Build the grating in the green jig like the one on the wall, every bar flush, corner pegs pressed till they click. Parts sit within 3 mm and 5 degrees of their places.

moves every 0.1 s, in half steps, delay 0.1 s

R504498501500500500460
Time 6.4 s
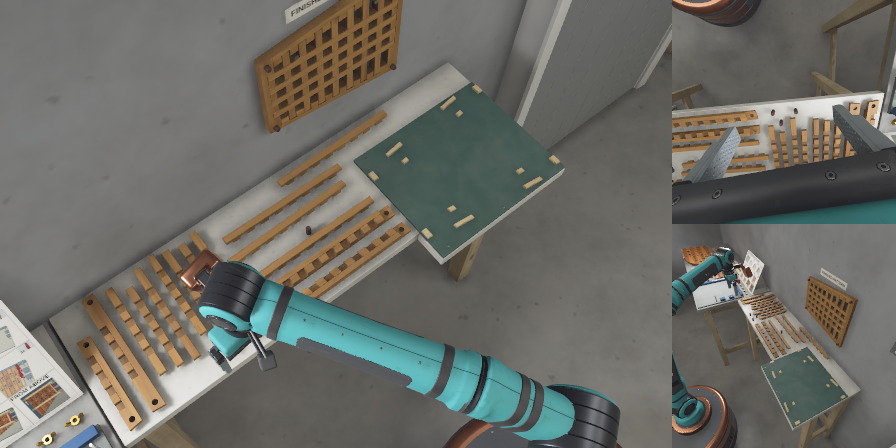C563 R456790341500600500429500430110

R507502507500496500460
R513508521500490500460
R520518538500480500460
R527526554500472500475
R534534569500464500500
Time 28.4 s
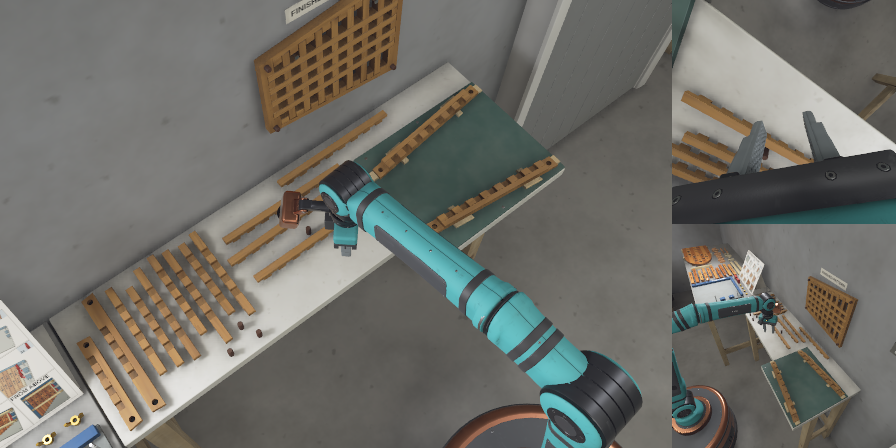C563 R493834409500600500489500401044

R365498437500526502500
R365498437500526502500
R365500437500526500500
R363498437500526502500
R365500439500526502500
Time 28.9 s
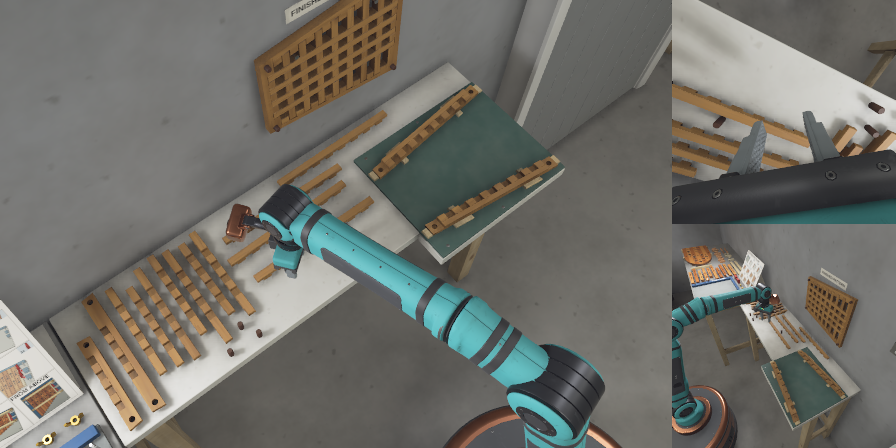C563 R465834396501600500471500404044

R365498439500526502500
R367498439500526502500
R365498437500526500500
R367498437500526502500
R367498437500526502500
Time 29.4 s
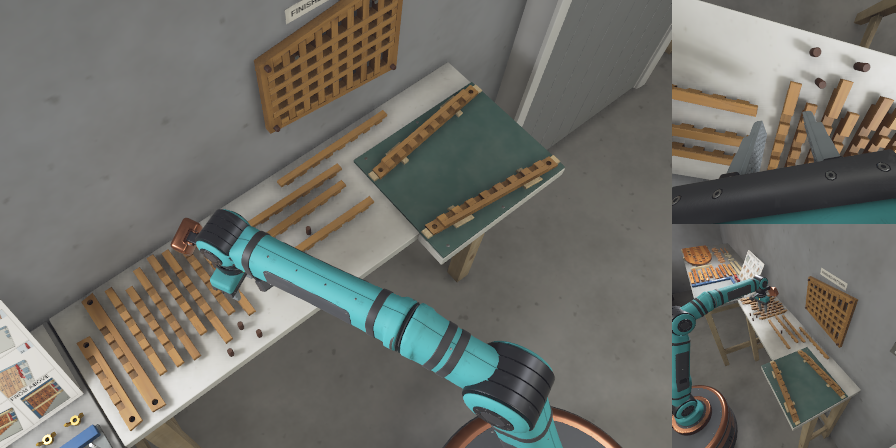C563 R437834383500600501453501412044

R367498439500526502500
R367498439500526502500
R367498439500526500500
R367498439498526500500
R367498439498526502500
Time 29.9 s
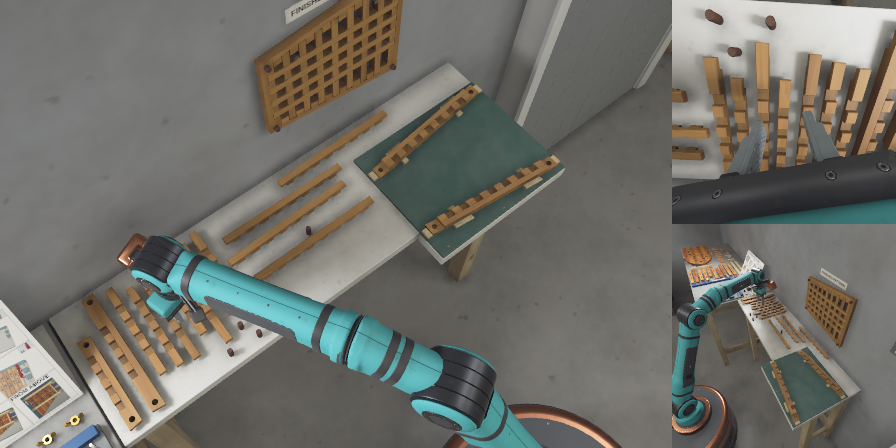C563 R410834371500600501438501422044

R369500440500526502500
R373504440500526502500
R382512444500524500500
R399524453500520500500
R423532464500516500500
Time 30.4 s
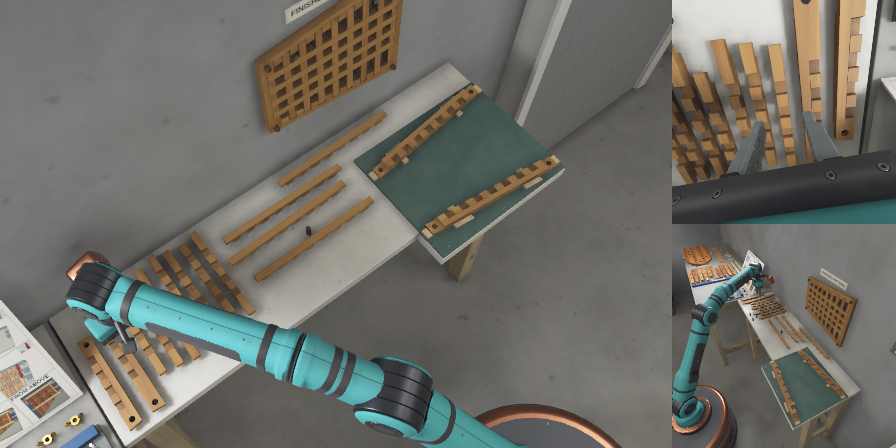C563 R384836359500600500425501434044

R453536477500512502500
R478530488
R492518497
hold
hold
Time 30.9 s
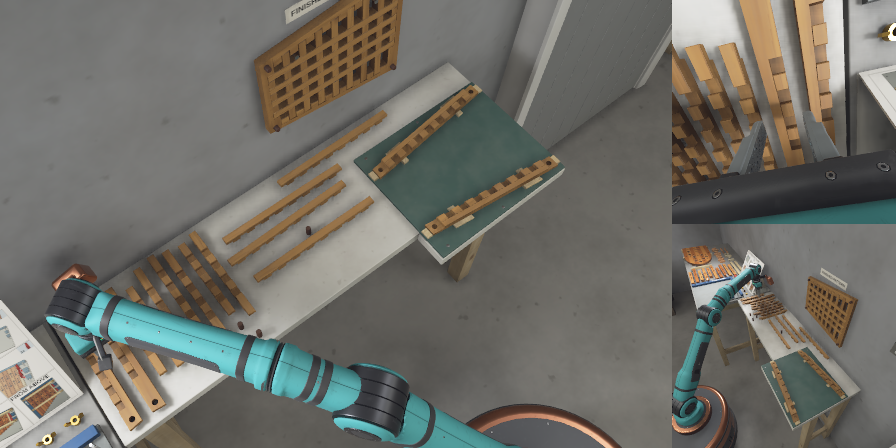C563 R377842356500600500421500438044

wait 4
R504496501500502500500
R506496501
hold
hold
hold
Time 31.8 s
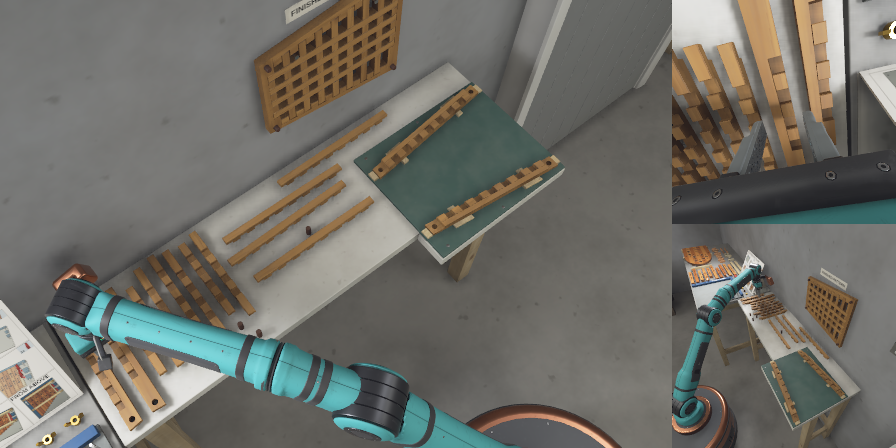C563 R378842356500600500421500439044

hold
R504512501
R506528501
R506544501
R506550499
R504544499
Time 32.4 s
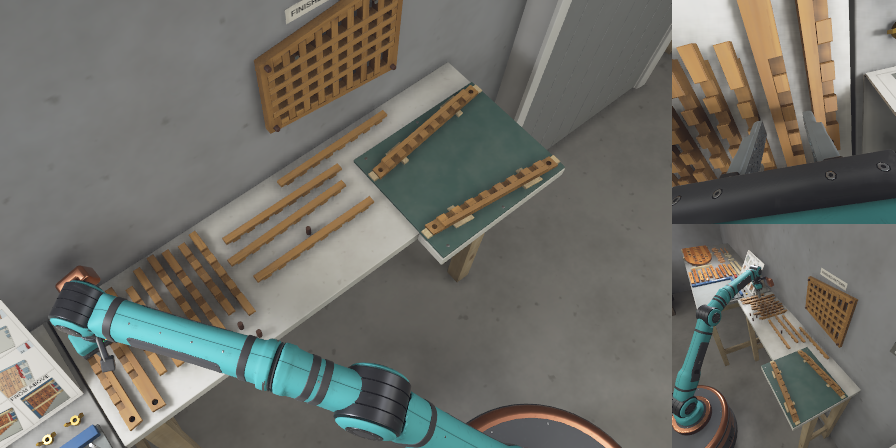C563 R378847356500600500421500439044

R504536499
R504520501
hold
R502500500
R502498500500500500460
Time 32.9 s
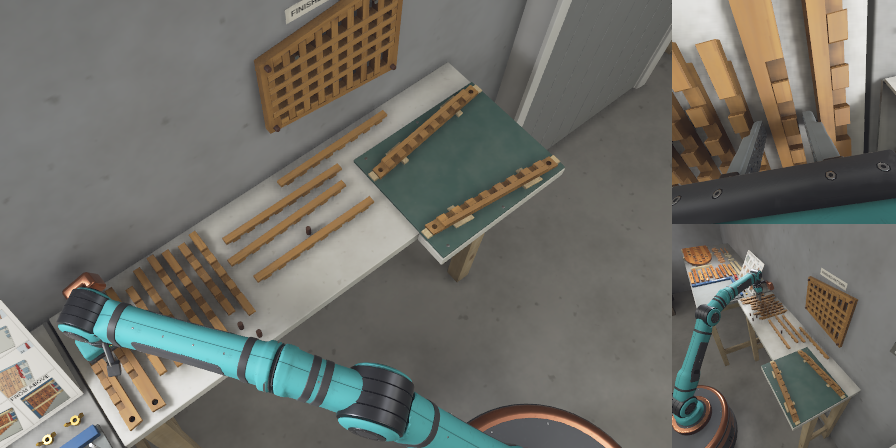C563 R378853356500600500421500439044

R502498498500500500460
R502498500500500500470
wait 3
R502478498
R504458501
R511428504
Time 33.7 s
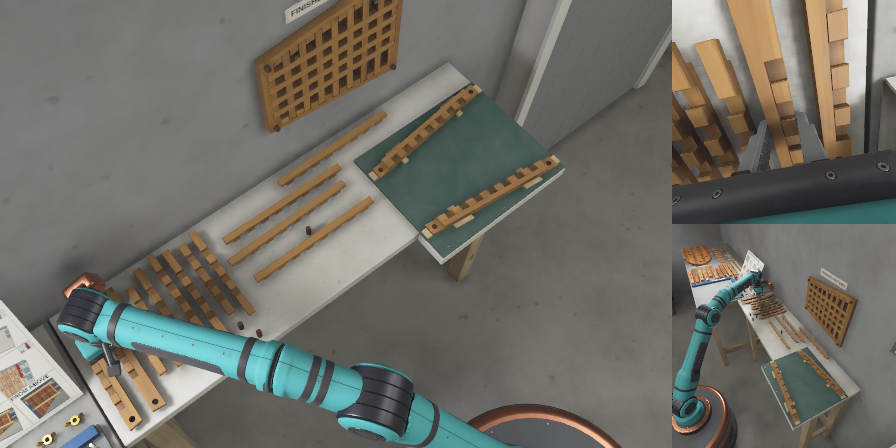C563 R378853356500600500421500439030

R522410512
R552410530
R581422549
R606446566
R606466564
